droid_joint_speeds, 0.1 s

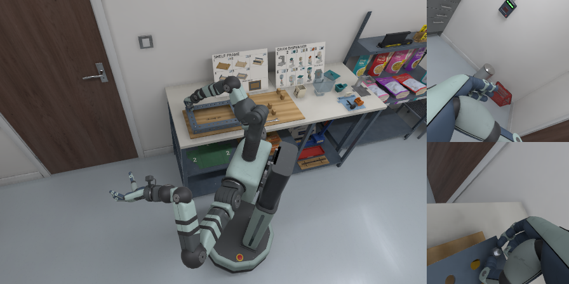R joints 145 14 -12 99 8 -6 2, 563 -385 880, 0 -1 -100, 90 -43 1, 10, tips 14 23 90, 15 55 91, 6 37 63, -8 34 55. L joints 158 83 79 125 85 21 61, 461 397 1181, 93 -38 -4, -34 -88 34, 81, tips 13 10 103, 18 -89 104, 3 -89 105, -11 -90 102. Torso joints 600. Base. Camera -39 751 2081, 22 -60 -77, -92 -39 4

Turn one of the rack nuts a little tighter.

[-0.02, 0.04, 0.00, -0.02, -0.03, -0.01, -0.01, 0.91, 0.000, 0.021, -0.001, 0.005, -0.039, -0.005, 0.000, 0.000, 0.000, 0.000, 0.000, 0.000, 0.00, -0.01, 0.00, 0.00, 0.00, 0.00, 0.00, 0.00, 0.000, 0.000, 0.000, 0.000, 0.000, 0.000, 0.000, 0.000, 0.000, 0.000, 0.000, 0.000, -0.001, 0.000, 0.000, 0.00]
